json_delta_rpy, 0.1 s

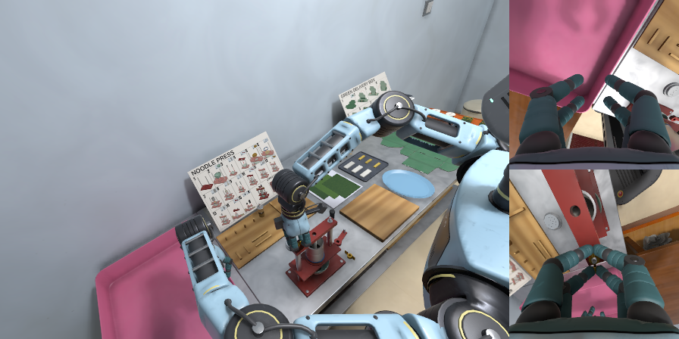R 417 128 225, -1 1 -100, -82 58 1, 0, tips 18 -8 130, 19 5 129, -19 8 131, -19 -5 130. L 564 330 175, 0 0 -100, 18 -98 0, 28, tips 18 22 131, 19 -22 131, -19 -23 131, -19 23 131. Base. Camera 161 458 832, 59 -53 -61, -75 -64 -17

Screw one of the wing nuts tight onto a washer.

{"right": {"thumb": {"thumb_x": -0.9, "thumb_y": -2.2, "thumb_z": 0.1}, "index": {"index_x": 0.0, "index_y": 2.3, "index_z": 1.2}, "middle": {"middle_x": 0.0, "middle_y": 3.3, "middle_z": 0.1}, "ring": {"ring_x": 0.0, "ring_y": -1.2, "ring_z": 0.0}}, "left": {"grip": 0.26}}
